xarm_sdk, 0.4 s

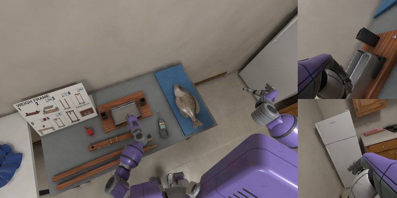R 424 -445 1232, 79 -7 -62, -6 -100 3, 96, tips 15 -12 123, 21 106 124, 4 106 125, -13 107 122. L 513 214 790, 36 41 -84, -93 10 -35, 0, tips 20 -52 117, 19 -68 127, 3 -64 128, -10 -40 66. Base. Camera 164 180 1946, 39 -11 -92, -21 -98 3
right.set_servo_cartesian([423.5, -445.1, 1231.6, 177.1, -52.0, -1.3])
right.set_gripper_position(850)
right.move_thumb(14.9, -12.0, 123.1)
right.move_index(21.1, 105.6, 124.2)
right.move_middle(3.9, 106.3, 125.3)
right.move_ring(-12.5, 106.7, 121.6)
left.set_servo_cartesian([512.8, 214.0, 790.3, -157.6, 24.9, -86.5])
left.set_gripper_position(0)
left.move_thumb(20.4, -51.7, 117.3)
left.move_index(19.4, -67.7, 127.0)
left.move_middle(3.1, -64.1, 127.6)
left.move_ring(-10.1, -40.3, 65.9)
base.move(0.0, 0.0, 0.0)

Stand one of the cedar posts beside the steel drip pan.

right.set_servo_cartesian([423.4, -445.1, 1231.7, 177.0, -52.0, -1.2])
left.set_servo_cartesian([438.8, 253.0, 813.6, -161.9, 29.6, -82.6])
left.set_gripper_position(334)
left.move_thumb(15.4, -21.6, 124.1)
left.move_index(23.1, -74.4, 125.4)
left.move_middle(5.2, -75.0, 126.1)
left.move_ring(-10.1, -40.2, 66.0)
base.move(-0.2, 0.1, 0.0)
